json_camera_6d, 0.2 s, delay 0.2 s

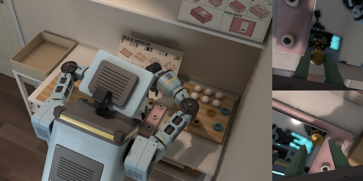R 95 27 1838, -1 68 73, 99 -11 12, 43. L -107 116 1778, -2 67 74, 89 35 -29, 27. Base. Camera 1470, 2 -68 -74
{"right": {"position": [0.095, 0.027, 1.838], "rotation": [-0.164, -0.726, 0.668, 0.986, -0.114, 0.118], "gripper": 0.043}, "left": {"position": [-0.107, 0.116, 1.778], "rotation": [0.450, -0.656, 0.606, 0.893, 0.345, -0.289], "gripper": 0.027}, "base": [0.000, 0.000, 0.000]}

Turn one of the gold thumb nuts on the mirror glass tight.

{"right": {"position": [0.094, 0.053, 1.865], "rotation": [-0.164, -0.726, 0.668, 0.986, -0.114, 0.118], "gripper": 0.043}, "left": {"position": [-0.110, 0.124, 1.789], "rotation": [0.450, -0.656, 0.606, 0.893, 0.345, -0.289], "gripper": 0.000}, "base": [0.000, 0.000, 0.000]}
